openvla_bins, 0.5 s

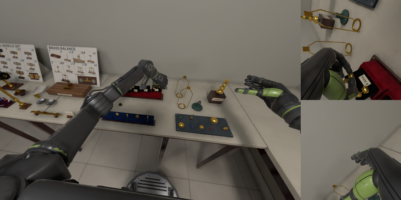R 367 -62 389, -62 -42 66, 77 -47 43, 96, tips 15 -12 123, 21 106 124, 4 106 125, -13 107 122, -28 104 102. L 65 -89 707, -3 21 98, -96 -29 3, 2, tips 18 -33 107, 19 -57 108, 6 -43 68, -10 -41 61, -22 -40 55. Base. Camera 553, 0 -68 -73

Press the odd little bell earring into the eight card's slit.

128 128 128 128 128 128 255 128 128 128 128 128 128 128 128 128 128 128 128 128 128 128 128 127 130 128 128 128 1 128 128 128 128 128 128 128 128 128 128 128 128 128 128 128 128 128 128
